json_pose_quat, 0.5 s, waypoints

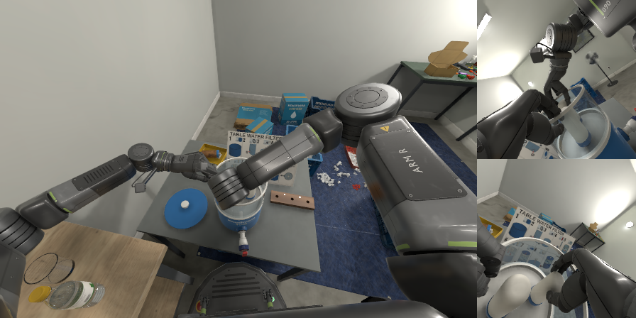R 399 -67 234, 17 -12 -98, 79 -57 20, 34, tips 14 21 124, 25 68 125, 6 71 125, -10 40 60, -21 40 54. L 407 63 246, -7 -64 -77, 8 76 -64, 1, tips 15 -37 124, 24 -54 125, 6 -53 125, -10 -43 56, -22 -42 51. Base. Head -4 46. Camera 99 -4 699, 65 -5 -75, -7 -100 0
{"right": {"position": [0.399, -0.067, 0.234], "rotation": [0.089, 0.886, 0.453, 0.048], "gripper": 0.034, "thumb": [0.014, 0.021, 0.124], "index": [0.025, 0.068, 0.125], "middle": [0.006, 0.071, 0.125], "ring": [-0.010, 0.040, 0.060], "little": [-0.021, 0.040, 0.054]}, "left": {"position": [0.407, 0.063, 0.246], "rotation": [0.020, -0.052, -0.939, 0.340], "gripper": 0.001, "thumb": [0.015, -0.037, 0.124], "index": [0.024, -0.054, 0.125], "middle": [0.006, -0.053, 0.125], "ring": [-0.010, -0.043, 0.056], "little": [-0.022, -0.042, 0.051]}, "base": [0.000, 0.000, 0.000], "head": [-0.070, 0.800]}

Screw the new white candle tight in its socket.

{"right": {"position": [0.401, -0.068, 0.234], "rotation": [0.106, 0.991, -0.083, -0.007], "gripper": 0.019, "thumb": [0.020, 0.065, 0.105], "index": [0.021, 0.045, 0.117], "middle": [0.005, 0.048, 0.115], "ring": [-0.010, 0.041, 0.056], "little": [-0.021, 0.040, 0.052]}, "left": {"position": [0.407, 0.062, 0.247], "rotation": [0.019, -0.052, -0.938, 0.343], "gripper": 0.000, "thumb": [0.016, -0.052, 0.118], "index": [0.022, -0.046, 0.122], "middle": [0.005, -0.047, 0.122]}}
